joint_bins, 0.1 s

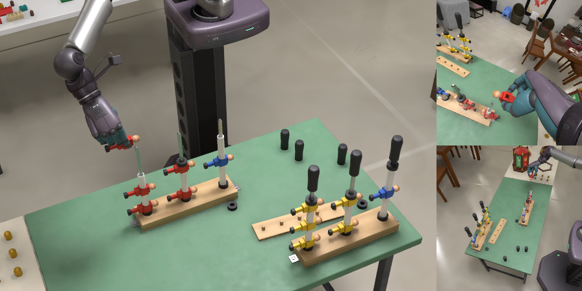R joints 78 69 61 49 -18 65 -41, 524 -450 332, 0 31 -95, 100 -1 0, 8, tips 15 29 124, 16 61 126, 7 45 63, -10 43 56, -22 42 51. Torso joints 804. Base. Camera 1781 -709 1464, -68 28 -68, 41 91 -4

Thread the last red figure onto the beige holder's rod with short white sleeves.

133 124 128 140 129 121 131 0 128 128 128 128 128 128 128 128 128 128 128 128 128 128 128 128 128 128 128
